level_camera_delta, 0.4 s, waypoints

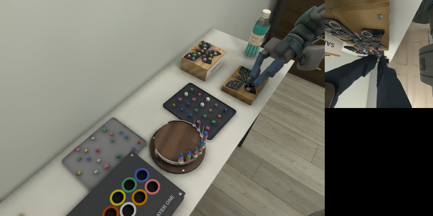R 299 497 506, -68 50 -53, 53 -15 -83, 6. Base. Camera 565, 0 78 63, 100 0 0

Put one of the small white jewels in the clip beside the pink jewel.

R500505501500499500498 B500500500
